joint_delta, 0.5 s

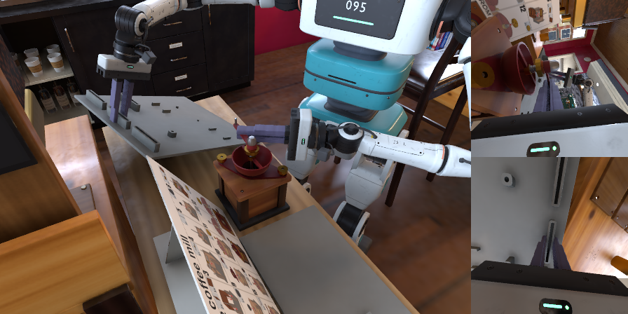R joints 80 68 -78 89 -106 71 -60, 575 -454 965, 40 -6 -91, 91 -12 41, 17. L joints 33 31 -72 113 -37 -14 -13, 440 -119 979, 52 -86 -1, 0 -1 100, 4. Torso joints 386. Base. Camera 932 274 1455, -57 -48 -66, -63 78 -3

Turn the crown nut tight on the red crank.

R495497496498486525577484 L500501499502500499500496 B500500500
